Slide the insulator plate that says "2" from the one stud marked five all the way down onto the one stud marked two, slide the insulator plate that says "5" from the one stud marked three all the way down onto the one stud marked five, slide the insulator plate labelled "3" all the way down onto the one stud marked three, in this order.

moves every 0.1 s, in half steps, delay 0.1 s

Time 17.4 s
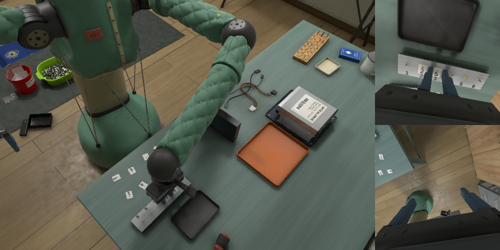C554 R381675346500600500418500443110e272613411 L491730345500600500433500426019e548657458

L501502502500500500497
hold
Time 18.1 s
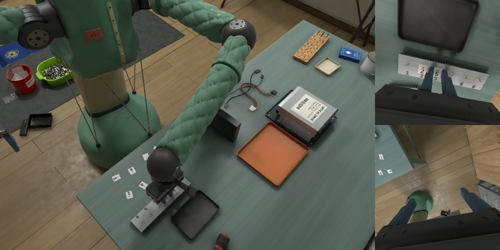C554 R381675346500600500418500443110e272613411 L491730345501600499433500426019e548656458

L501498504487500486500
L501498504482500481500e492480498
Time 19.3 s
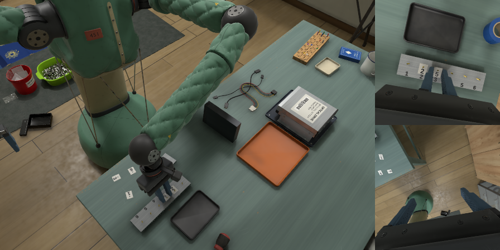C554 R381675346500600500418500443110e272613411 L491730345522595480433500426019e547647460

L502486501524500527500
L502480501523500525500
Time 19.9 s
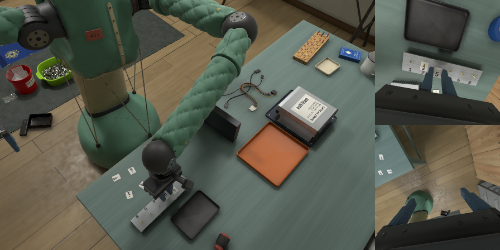C554 R381675346500600500418500443110e272613411 L490724344506600494433500426019e547650459

L464490464
L456500453
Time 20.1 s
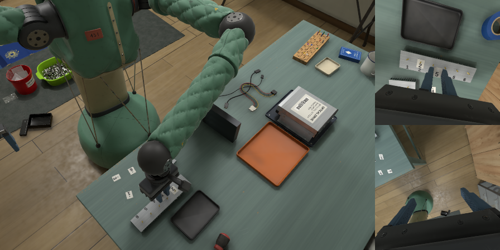C554 R381675346500600500418500443110e272613411 L487723341506600495433500426019e543651455

L459508458e440522451
L467512469e449520460
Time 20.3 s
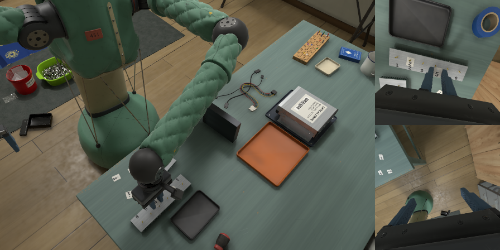C554 R381675346500600500418500443110e272613411 L482724335506600495433500426019e537652451

L480510482
L490510491
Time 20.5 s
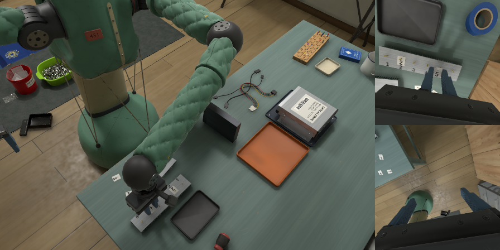C554 R381675346500600500418500443110e272613411 L480725333506600495433500426019e534653449

hold
R501496502
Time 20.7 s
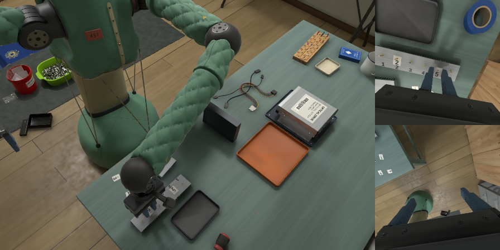C554 R381675346500600500418500443110e272613411 L479726332506600494433500426019e534654448

hold
hold
L499500504500502500500
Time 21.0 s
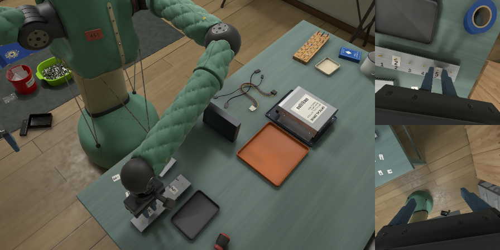C554 R381675346500600500418500443110e272613411 L479726332506600494432500426019e534654448

L499502504500504500500
L501504504
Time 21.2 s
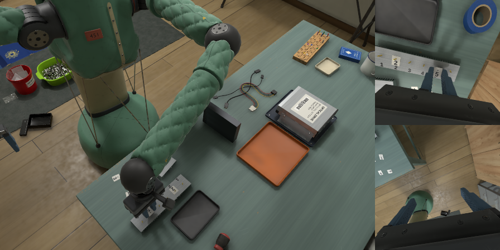C554 R381675346500600500418500443110e272613411 L479727332506600494432500427019e534654448

L501504502
R499498504 L501506502503500503500
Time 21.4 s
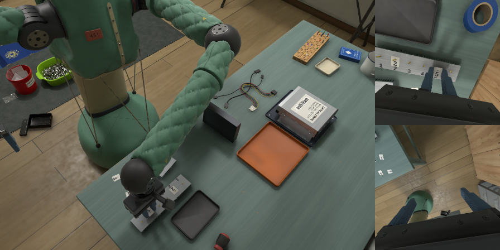C554 R381675346500600500418500443110e272613411 L479728332506600494431500427019e534654448

L499506502505500505500
L499508504506500508500
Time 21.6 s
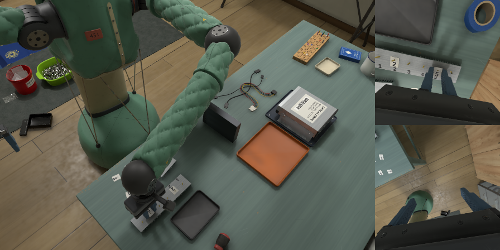C554 R381675346500600500418500443110e272613411 L479729332504600496431500427019e534656447

L499508504506500508500
L501506502505500505500
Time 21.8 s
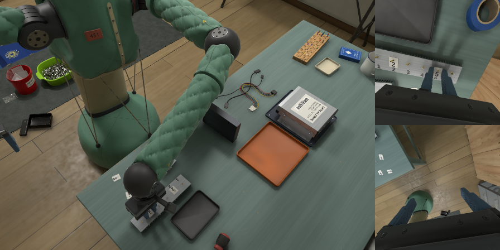C554 R381675346500600500418500443110e272613411 L479730333501600499431500427019e534658447

hold
hold
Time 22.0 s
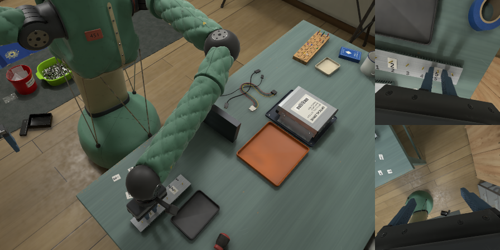C554 R381675346500600500418500443110e272613411 L479730332500600500431500427019e533659447

L499496504500500500510
L499496504500500500506
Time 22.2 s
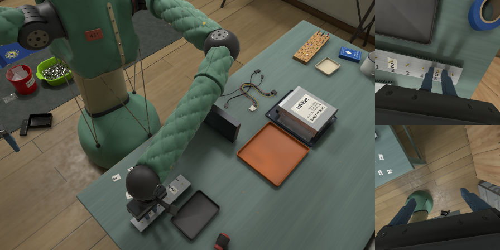C554 R381675346500600500418500443110e272613411 L479730333500600500431500427026e533659447

hold
hold
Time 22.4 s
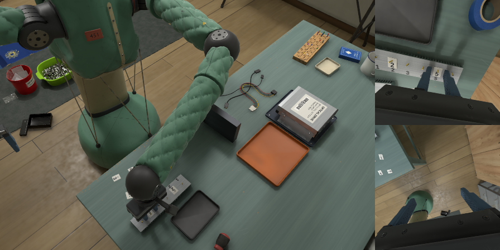C554 R381675346500600500418500443110e272613411 L479730333500600500431500427025e533659447

hold
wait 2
L501482502
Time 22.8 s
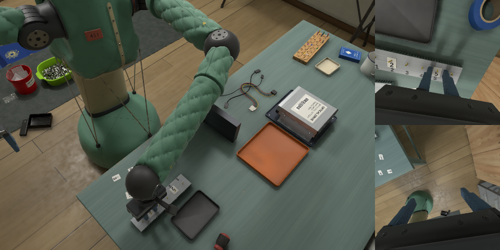C554 R381675346500600500418500443110e272613411 L479730333500600500431500427025e533659447

L499468504500504500500
L488460513500520500500e489488495
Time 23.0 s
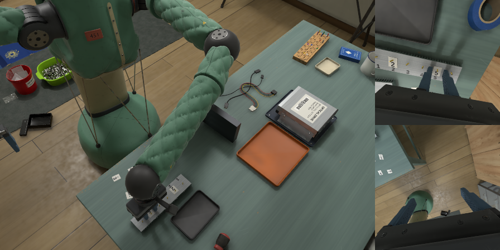C554 R381675346500600500418500443110e272613411 L479728333500600500431500428025e534657447

L476464527500540500500e494488498
L465470538500558500500e501496502
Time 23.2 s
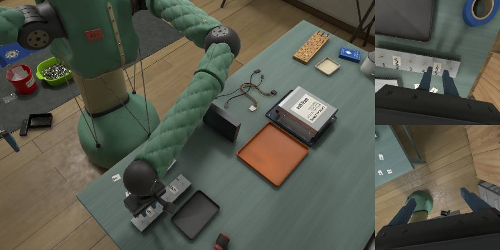C554 R381675346500600500418500443110e272613411 L477724335500600500422500438025e534655448

L459480545500570500500e502502501
L459488547500574500500e504508501
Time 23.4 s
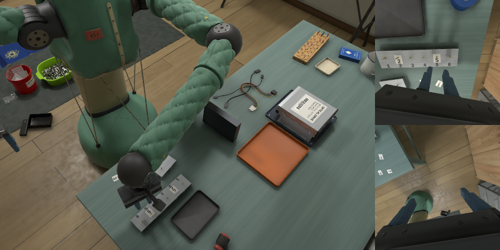C554 R381675346500600500418500443110e272613411 L472722339500600500408500460025e536653449

R501496502 L456492549500576500500e502512499
L456494549502576501500e501512498
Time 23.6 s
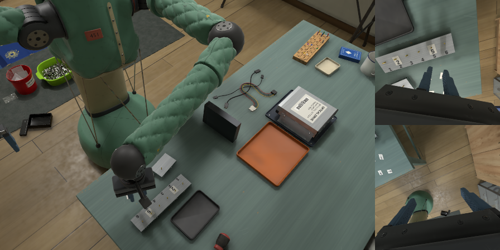C554 R381675346500600500418500443110e272613411 L468721344500600499401500486025e537654450

L456496549502576501500e501514498
L456498549500576500500e499516496
